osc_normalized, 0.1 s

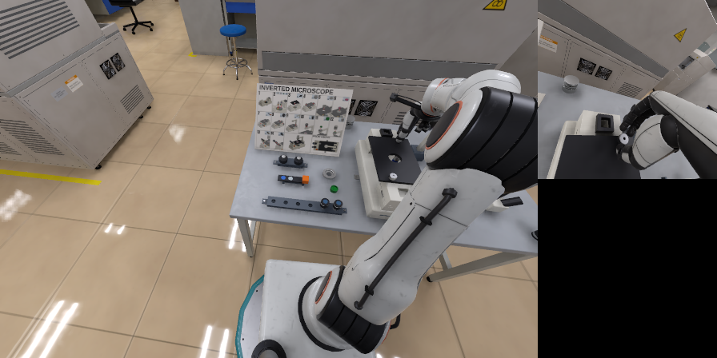R 687 -331 890, 4 -3 -100, 84 -54 5, 27, tips 22 43 177, 33 91 178, 9 90 178, -14 57 94, -31 55 85. Base. Camera 15 161 1435, 59 5 -80, 9 -100 0

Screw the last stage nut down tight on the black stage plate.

[0.000, 0.000, 0.000, 0.000, 0.000, 0.000, 0.69, 0.001, -0.017, -0.006, 0.000, -0.021, -0.001, 0.000, -0.024, 0.000, 0.000, 0.000, 0.000, 0.000, 0.000, 0.000, 0.000, 0.000, 0.000]
